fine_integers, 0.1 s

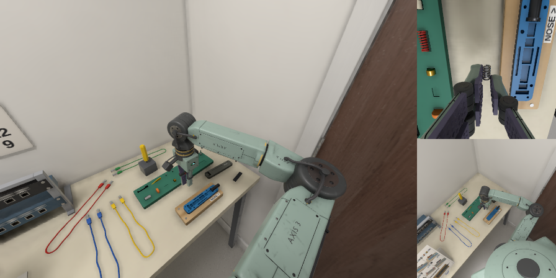R 651 -71 90, 1 1 -100, -91 -42 -1, 9. Base. Camera 240 -27 566, 79 -25 -57, -30 -95 0
65138,-7110,8965,-26427,16797,-51,861,0,0,0

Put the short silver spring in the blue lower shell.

62654,-11675,9065,-26425,16957,-87,8,-1,2,0
